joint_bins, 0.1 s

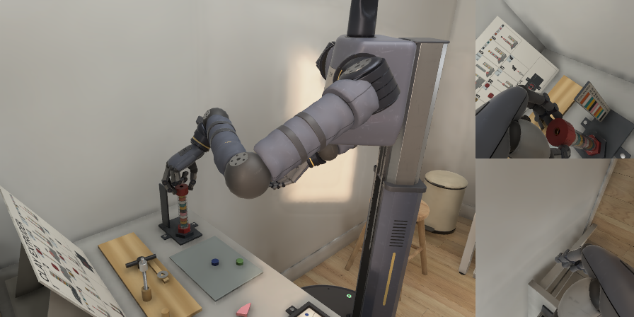R joints -59 19 -12 127 -69 -15 -124, 272 -201 95, 94 32 11, 20 -25 -95, 96, tips 15 -12 123, 21 106 124, 4 106 125, -13 107 122, -28 104 102. L joints 57 30 -74 109 26 -100 93, 531 117 166, 0 0 -100, -90 -43 0, 34, tips 15 -21 124, 24 -71 125, 6 -70 125, -10 -41 66, -21 -39 59. Torso joints 728. Base. Camera 279 1027 638, 9 -92 -38, -100 -10 0

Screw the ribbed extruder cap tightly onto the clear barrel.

128 128 128 128 128 128 128 255 128 128 128 128 128 128 128 128 128 128 128 128 128 128 128 128 128 128 128 128 128 128 46 129 121 127 127 131 127 128 128 127 128 128 128 128 128 128 128 128 128 128
